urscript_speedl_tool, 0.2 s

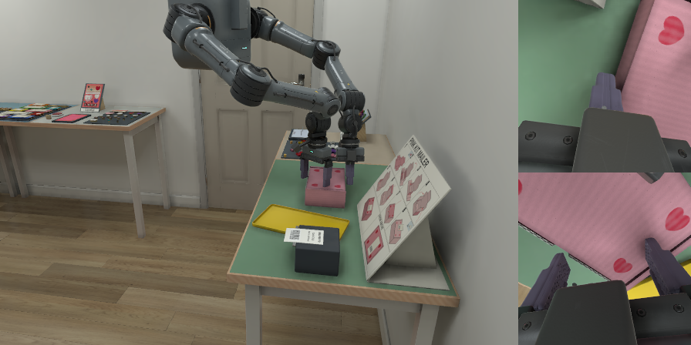R 196 529 1257, 0 100 0, 65 0 -76, 94. L 325 549 1280, 1 96 -27, -100 3 8, 0. Base. Camera 605, 0 37 93, 100 1 0

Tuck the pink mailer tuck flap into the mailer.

speedl(in_tool([0.001, 0.001, 0.010, 0.10, -0.09, -0.02]), a=5) # right
rq_move(0) # right
speedl(in_tool([0.000, -0.007, 0.001, 0.00, 0.00, 0.00]), a=5) # left
rq_move(255) # left
set_base([0.000, 0.000, 0.00])
